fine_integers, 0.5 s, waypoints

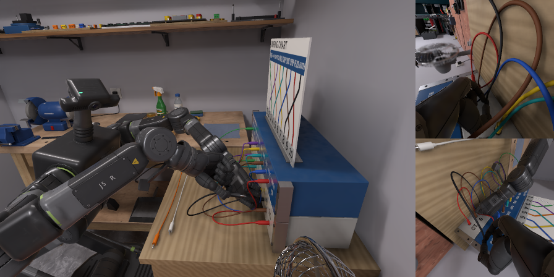R 623 -274 175, 77 -32 -56, 16 94 -31, 1, tips 18 35 106, 18 57 108, 7 46 63, -11 43 55, -22 42 50. L 713 -121 39, 82 8 -57, 2 99 16, 0, tips 18 -36 107, 18 -56 109, 7 -45 63, -10 -43 56, -22 -42 51. Base. Camera 612 -694 513, -9 91 -41, 100 8 -4
62290,-27354,17540,127,21980,-4418,133,1766,3519,10624,1828,5739,10832,662,4565,6262,-1059,4313,5538,-2215,4241,5027,71301,-12127,3945,1113,21751,1661,16,1847,-3560,10700,1839,-5643,10867,651,-4509,6261,-974,-4348,5619,-2231,-4215,5088,0,0,0

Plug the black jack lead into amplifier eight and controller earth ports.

62207,-27372,17593,132,21972,-4416,0,1797,4244,10230,1928,4952,10419,663,4563,6271,-1081,4327,5504,-2170,4244,5029,71117,-12201,4079,1115,21748,1653,0,1901,-5052,9821,2130,-4209,9940,653,-4508,6275,-1048,-4333,5637,-2182,-4211,5110,-21,1,-2
